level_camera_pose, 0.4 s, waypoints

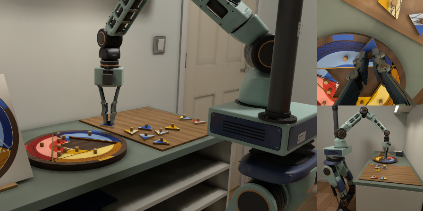R -165 323 1187, 0 100 -1, 100 0 -1, 10. Base. Camera 410, 1 22 98, 100 -4 0
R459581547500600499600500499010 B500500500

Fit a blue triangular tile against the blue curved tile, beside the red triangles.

R439582538499600500584500446007
